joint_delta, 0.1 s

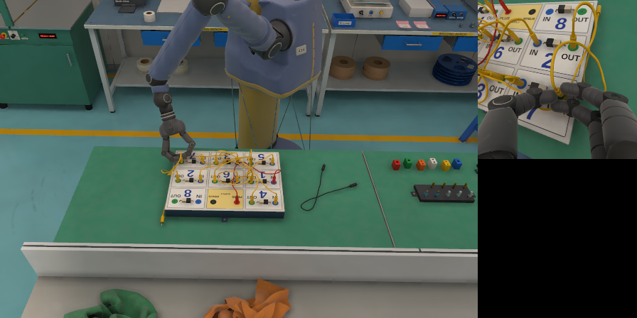R joints -18 134 -104 121 63 5 -140, 163 -852 62, 56 -16 -82, -54 -81 -21, 0, tips 0 -11 158, 15 14 160, -15 0 156. Torso joints 553. Base. Camera 1166 -1551 1194, -50 53 -68, 71 70 2

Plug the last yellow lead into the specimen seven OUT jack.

R499504501501498503503500t500497500i500502500m500502500 B500500500
